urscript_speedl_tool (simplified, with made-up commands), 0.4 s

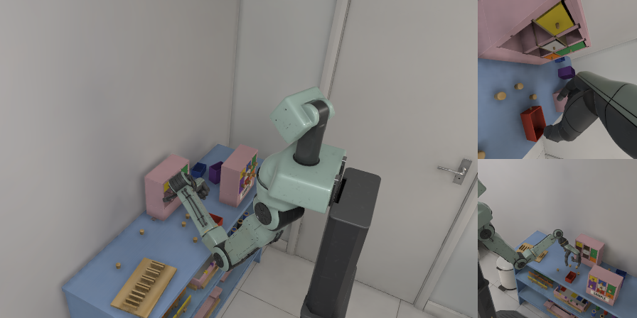R -61 1255 1446, 49 87 3, -7 0 100, 45, tips 19 12 149, 20 100 150, 8 52 90, -13 48 79. Base. Camera 1375, 4 57 82, 100 -8 0

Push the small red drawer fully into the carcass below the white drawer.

speedl(in_tool([-0.012, 0.002, 0.050, 0.34, -0.01, 0.61]), a=5)
rq_move(156)
set_thumb([0.000, 0.000, 0.000])
set_index([0.000, 0.000, 0.000])
set_middle([0.000, 0.000, 0.000])
set_ring([0.000, 0.000, 0.000])
set_base([0.000, 0.000, 0.000])
